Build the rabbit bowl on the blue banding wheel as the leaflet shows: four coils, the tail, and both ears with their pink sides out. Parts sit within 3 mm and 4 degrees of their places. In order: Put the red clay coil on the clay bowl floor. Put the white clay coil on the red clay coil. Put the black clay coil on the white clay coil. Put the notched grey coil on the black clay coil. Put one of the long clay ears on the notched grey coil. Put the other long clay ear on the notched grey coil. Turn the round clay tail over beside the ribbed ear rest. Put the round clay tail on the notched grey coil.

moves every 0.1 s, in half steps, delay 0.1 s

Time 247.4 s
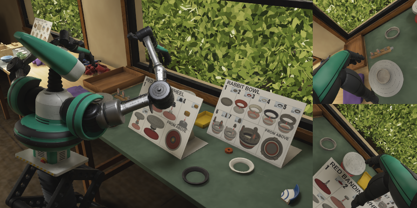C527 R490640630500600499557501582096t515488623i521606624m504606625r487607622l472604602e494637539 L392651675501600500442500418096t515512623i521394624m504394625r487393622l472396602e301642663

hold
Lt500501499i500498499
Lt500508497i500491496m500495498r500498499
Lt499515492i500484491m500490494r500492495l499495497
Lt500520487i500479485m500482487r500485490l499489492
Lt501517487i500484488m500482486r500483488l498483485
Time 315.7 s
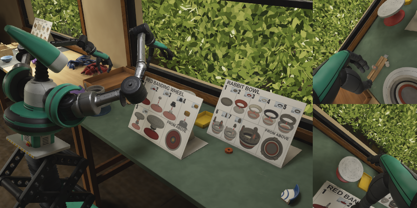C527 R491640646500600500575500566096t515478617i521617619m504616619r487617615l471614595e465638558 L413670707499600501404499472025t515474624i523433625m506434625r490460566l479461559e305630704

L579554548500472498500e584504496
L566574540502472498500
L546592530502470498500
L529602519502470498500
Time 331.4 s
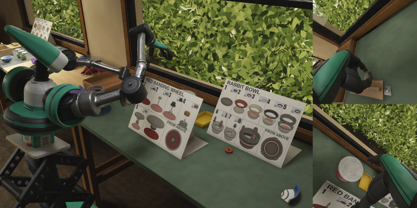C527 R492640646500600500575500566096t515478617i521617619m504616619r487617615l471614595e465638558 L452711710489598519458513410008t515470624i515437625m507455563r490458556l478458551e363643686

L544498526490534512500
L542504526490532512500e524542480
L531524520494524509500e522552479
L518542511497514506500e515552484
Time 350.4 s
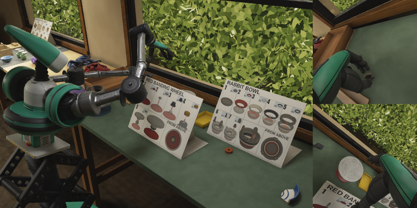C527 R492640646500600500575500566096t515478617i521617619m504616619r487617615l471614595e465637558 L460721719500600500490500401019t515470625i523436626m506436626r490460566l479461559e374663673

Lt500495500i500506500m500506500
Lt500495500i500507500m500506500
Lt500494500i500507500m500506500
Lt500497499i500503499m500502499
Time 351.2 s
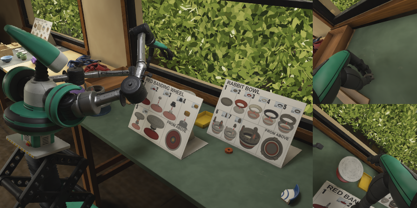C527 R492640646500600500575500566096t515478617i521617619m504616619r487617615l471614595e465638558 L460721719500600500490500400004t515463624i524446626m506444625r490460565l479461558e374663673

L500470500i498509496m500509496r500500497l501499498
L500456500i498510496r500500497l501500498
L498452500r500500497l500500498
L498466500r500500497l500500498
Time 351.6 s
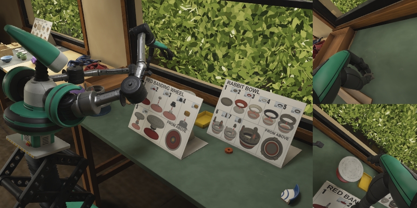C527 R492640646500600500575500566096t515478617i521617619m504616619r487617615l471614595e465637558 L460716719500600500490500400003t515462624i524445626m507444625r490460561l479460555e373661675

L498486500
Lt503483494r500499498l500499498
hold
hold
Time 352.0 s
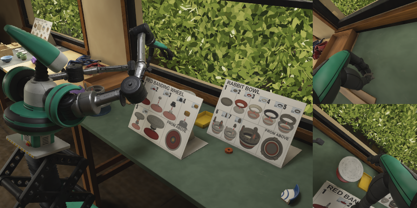C527 R491640646500600500575500566096t515478617i521617619m504616619r487617615l471614595e465638558 L460712719500600500490500400003t515462624i524445626m507444625r491460558l479460553e373659676

L498454498500510500500r499499499l500499499e483472526
L494410497502522500500
L481384495502528500500
L468392486500528500500r500499499
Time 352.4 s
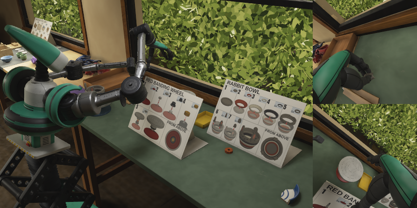C527 R492640646500600500575500566096t515478617i521617619m504616619r487617615l471614595e465638558 L460703718500600501483501401003t515463624i524445626m507445625r490459557l478459551e370655681

L445408478500528500500
L424428469500530502500e406466575
L405452463500530502500
L397468460500528502500
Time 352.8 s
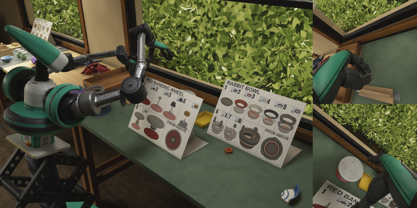C527 R492640646500600500575500566096t515478617i521617619m504616619r487617615l471614595e465638558 L450685714501600502464502407003t515463624i524445626m507445625r490458556l478459551e355647694

L392488457500528502500
L392496455500528502500e391506544
L392502453500530502500e391504534
L392504453500530502500
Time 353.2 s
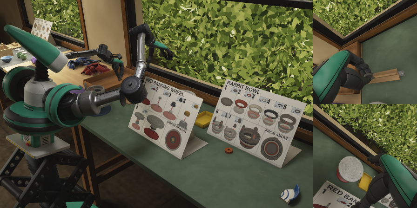C527 R491640646500600500575500566096t515478617i521617619m504616619r487617615l471614595e465638558 L430680706502600504447504416003t515463624i524445626m507445625r490458556l478459551e333646705

L392504453498530502500
L398506456498526502500
L432504472498518502500
L472502487
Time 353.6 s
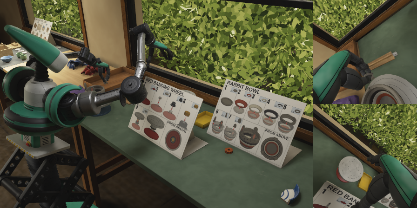C527 R491640646500600500575500566096t515478617i521617619m504616619r487617615l471614595e465638558 L409681697503600504431505428003t515463624i524445626m507445625r490458556l478459551e311649709

hold
hold
hold
L502510502498502502500
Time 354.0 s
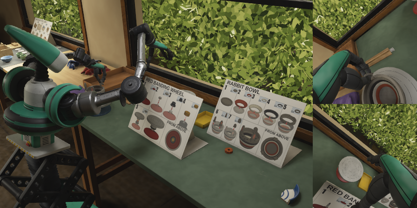C527 R492640646500600500575500566096t515478617i521617619m504616619r487617615l471614595e465638558 L405681695502600504429504430003t515463624i524445626m507445625r490458556l478459551e308649709

L503520505498506502500
L503524505
L502518502498502500500
hold
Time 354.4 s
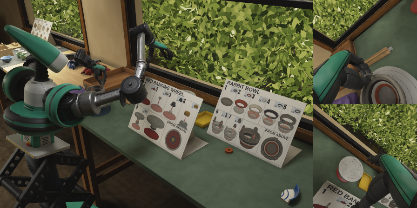C527 R491640646500600500575500566096t515478617i521617619m504616619r487617615l471614595e465638558 L406684696502600502427503432003t515463624i524445626m507445625r490458556l478459551e307651709

hold
L498500500
hold
L500500500
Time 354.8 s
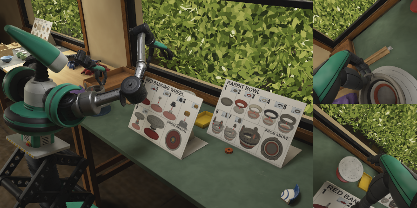C527 R491640646500600500575500566096t515478617i521617619m504616619r487617615l471614595e465638558 L406685696502600502427502432003t515463624i524445626m507445625r490458556l478459551e307651709

L500502500
L500504498500498498500
L500506498500496498500t501491497i499505498m499504498
L500504500t501500500i500500501m500501500
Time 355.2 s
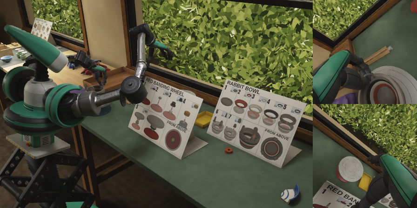C527 R491640646500600500575500566096t515478617i521617619m504616619r487617615l471614595e465638558 L406686696502600502427503431003t515463624i524445626m507445625r490458556l478459551e307651709

Lt500501500i500499500m500499500
Lt500501500i500498500m500498500
Lt500502500i500498499m500498500
Lt500502500i500497500m500497500
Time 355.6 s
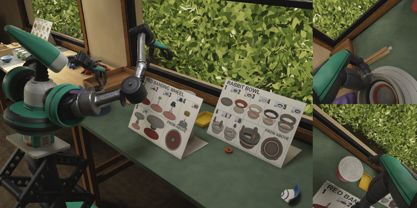C527 R492640646500600500575500566096t515478617i521617619m504616619r487617615l471614595e465638558 L406686696503600502428503431007t515465624i524443626m507443625r490458556l478459551e307652709

Lt500508500i500491500m500492500r500501504l500501501
Lt500507500m500492500l500502505
Lr500503504
Lr500501505
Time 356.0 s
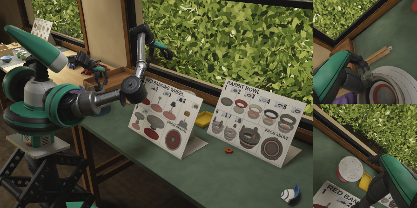C527 R491640646500600500575500566096t515478617i521617619m504616619r487617615l471614595e465638558 L406686696503600502428503431022t515472624i524435626m507435625r490459560l478460554e307652709

Ll501500502
Lr500499503
L500486500r500500502l500500502e502484498
L500464500r500500502l500500502e502476498
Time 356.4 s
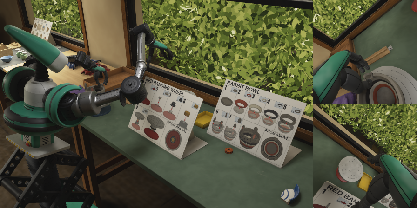C527 R491640646500600500575500566096t515478617i521617619m504616619r487617615l471614595e465638558 L406686696502600502428503431024t515473624i524434626m507434625r490460564l479461557e307652709

L498434498e509472497
L498410498500502502500e515468496
L492394497l500500501e511462496
L486388498e509458493
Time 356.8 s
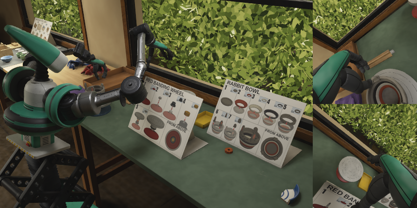C527 R491640646500600500575500566096t515478617i521617619m504616619r487617615l471614595e465638558 L406672696502600502427503431024t515473624i524434626m507434625r490460566l478461559e308647709

L467398492498500502500e489462494
L445414488498502502500
L422440484498502502500
L402472479
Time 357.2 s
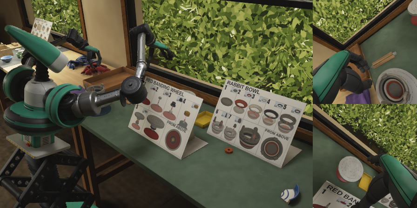C527 R492640646500600500575500566096t515478617i521617619m504616619r487617615l471614595e465638558 L398654694501600501427502432024t515473624i524434626m507434625r490460566l478461560e307639707

L414492481498500502500
L453502490
L488502498
hold
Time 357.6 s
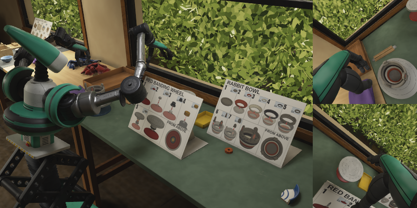C527 R491639646500600500575500566096t515478617i521617619m504616619r487617615l471614595e465638558 L384651691501600500427501432024t515473624i524434626m507434625r490460566l478461560e295640706

hold
hold
hold
hold
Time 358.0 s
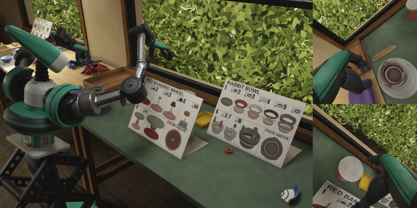C527 R492640646500600500575500566096t515478617i521617619m504616619r487617615l471614595e465638558 L385652691500600500427500432024t515473624i524434626m507434625r490460566l478461560e295640706

L500500500
hold
hold
hold
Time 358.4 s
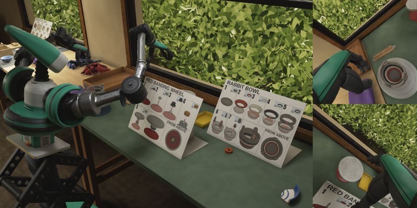C527 R492640646500600500575500566096t515478617i521617619m504616619r487617615l471614595e465638558 L385652691500600500427500432024t515473624i524434626m507434625r490460566l478461560e295640706

hold
hold
hold
hold
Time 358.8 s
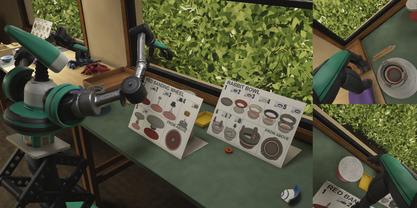C527 R491640646500600500575500566096t515478617i521617619m504616619r487617615l471614595e465638558 L385652691500600500427500432024t515473624i524434626m507434625r490460566l478461560e295640706

done
